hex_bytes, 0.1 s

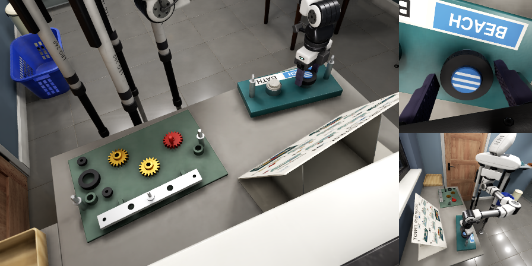R 285 695 721, -1 100 0, 77 0 64, 71. Camera 1580, -8 80 59, 100 10 0

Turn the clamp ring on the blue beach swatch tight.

8008007FB7F57FF5475B5
